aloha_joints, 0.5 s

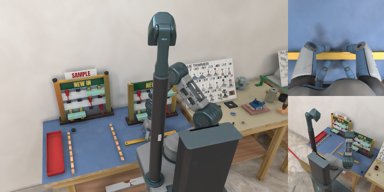R joints 76 -109 43 116 0 21 -15, 388 28 18, 0 0 -100, 67 75 0, 56, tips 0 -38 157, 38 0 157, 0 38 157, -38 0 157. Torso joints 595. Base. Camera -700 415 1096, 80 -24 -55, -28 -96 2
[1.320, -1.901, 0.751, 2.018, -0.002, 0.372, -0.260, 0.35, 0.000, -0.038, 0.157, 0.038, 0.000, 0.157, 0.000, 0.038, 0.157, -0.038, 0.000, 0.157, 0.595, 0.000, 0.000, 0.000]

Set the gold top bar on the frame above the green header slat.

[1.321, -1.902, 0.750, 2.019, -0.002, 0.372, -0.260, 0.16, 0.000, -0.026, 0.157, 0.026, 0.000, 0.156, 0.000, 0.026, 0.156, -0.026, 0.000, 0.156, 0.595, 0.000, 0.000, 0.000]
